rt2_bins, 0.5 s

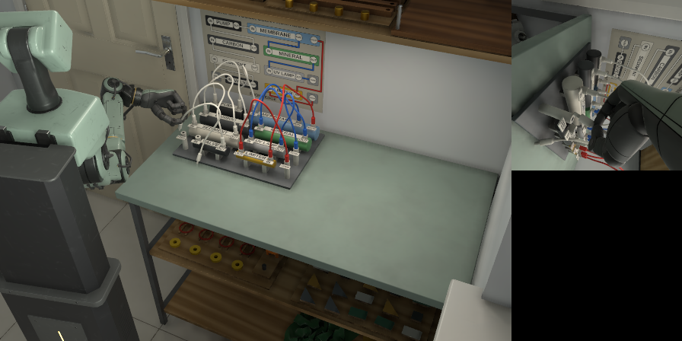R 708 -5 131, -38 -80 -46, 91 -42 -2, 0, tips 22 48 130, 25 64 130, 8 54 75, -13 51 67. Base. Camera -783 -624 1249, 74 18 -65, 21 -98 -4

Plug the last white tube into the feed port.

0 130 121 128 175 137 149 255 128 128 128 128 128 128 128 128 128 128 128 128 128 128 128
